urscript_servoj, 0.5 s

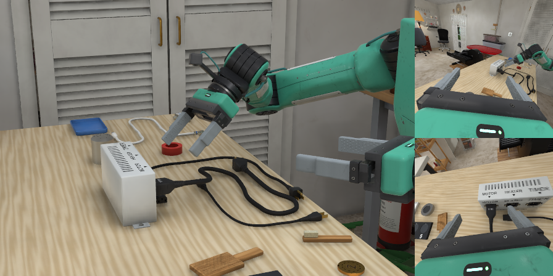R joints 60 44 -54 126 -134 78 51, 596 -123 1006, 68 33 -66, 37 -93 -9, 110. L joints -11 52 37 139 -80 48 -20, 447 311 1127, 71 -70 -7, -70 -71 -7, 110. Torso joints 579. Base. Camera 711 1058 1400, -13 -94 -31, -99 14 0
servoj([1.0539, 0.7629, -0.9485, 2.1984, -2.3448, 1.3597, 0.8844]) # right
rq_move(0) # right
servoj([-0.1913, 0.9004, 0.6399, 2.4332, -1.4028, 0.8353, -0.3573]) # left
rq_move(0) # left
set_torso([0.579])
set_base([0.000, 0.000, 0.0000])

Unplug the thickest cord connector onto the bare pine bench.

servoj([1.2022, 0.7931, -1.2712, 2.2319, -2.5921, 1.3373, 1.1652]) # right
